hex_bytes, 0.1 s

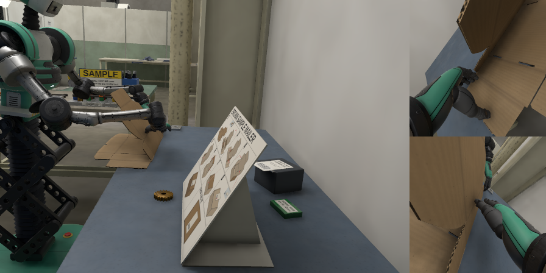R -180 397 1316, 0 97 23, -6 -23 97, 36, tips 56 96 83, 27 141 100, 4 153 102, -18 145 97, -40 122 86. L -245 415 1635, 2 100 0, -90 2 45, 85, tips 15 4 124, 21 -97 125, 4 -97 125, -12 -98 122, -28 -97 106. Base. Camera 1232, 1 26 97, 100 -6 0

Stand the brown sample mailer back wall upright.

7667BB79B7DF7ED85DA097FB8177F18008008008008008008008008008008008008007FF7FC7FE7F78051EA80080080080080080080080C7F5800800800800800800800800800
